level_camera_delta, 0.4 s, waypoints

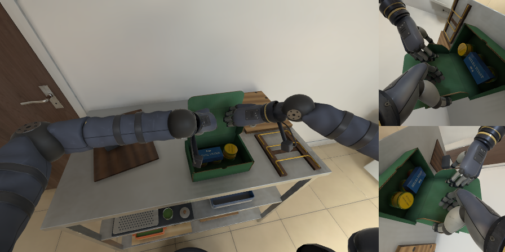R 184 427 427, 1 80 60, -100 0 1, 48, tips 14 10 124, 21 73 126, 4 73 125, -12 74 122, -28 75 109. L 39 426 399, -22 80 56, -93 0 -36, 49, tips 15 -9 125, 21 -73 125, 4 -73 125, -12 -74 122, -27 -76 110. Base. Head -9 46. Camera 610, 0 72 70, 100 0 0

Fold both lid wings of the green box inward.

R515470500488501511544t503478498i500524500m500523500r500523500l501520498 L485470495492499486547t500525496i500477501m500476500r500479501l500480497 B500500500 E501500
